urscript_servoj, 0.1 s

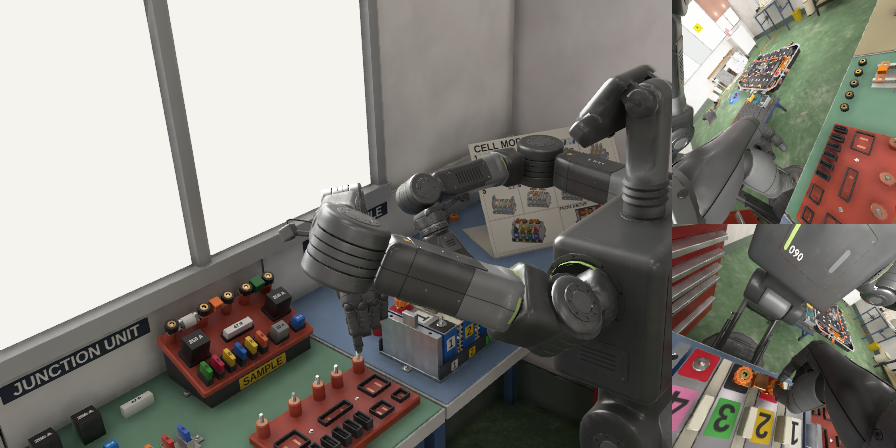R joints 96 11 -91 86 130 -92 -93, 338 32 987, 0 0 -100, -98 19 0, 1, tips 15 36 124, 16 58 125, 6 44 74, -10 40 66, -21 39 59. L joints 139 49 -134 110 123 -112 -167, 328 332 1055, 0 0 -100, 83 -56 0, 20, tips 15 -22 124, 15 -71 126, 7 -43 74, -10 -40 66, -22 -39 59. Torso joints 285. Base. Camera -412 1020 1724, 68 -61 -41, -69 -72 -8
servoj([1.6715, 0.1849, -1.5828, 1.5074, 2.2701, -1.6047, -1.6183]) # right
rq_move(254) # right
set_thumb([0.015, 0.036, 0.124]) # right
set_index([0.016, 0.058, 0.125]) # right
set_middle([0.006, 0.044, 0.074]) # right
set_ring([-0.010, 0.040, 0.066]) # right
set_little([-0.021, 0.039, 0.059]) # right
servoj([2.4213, 0.8585, -2.3332, 1.9274, 2.1499, -1.9557, -2.9147]) # left
rq_move(202) # left
set_thumb([0.015, -0.022, 0.124]) # left
set_index([0.015, -0.071, 0.126]) # left
set_middle([0.007, -0.043, 0.074]) # left
set_ring([-0.010, -0.040, 0.066]) # left
set_little([-0.022, -0.039, 0.059]) # left
set_torso([0.285])
set_base([0.000, 0.000, 0.0000])

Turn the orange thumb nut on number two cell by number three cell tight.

servoj([1.6821, 0.3052, -1.6045, 1.6310, 2.2532, -1.3663, -1.3126]) # right
set_thumb([0.015, 0.035, 0.124]) # right
set_ring([-0.010, 0.041, 0.066]) # right
servoj([2.4234, 0.8560, -2.3314, 1.9245, 2.1528, -1.9585, -2.9151]) # left
rq_move(201) # left
set_index([0.015, -0.072, 0.126]) # left
set_little([-0.021, -0.039, 0.059]) # left
set_torso([0.283])
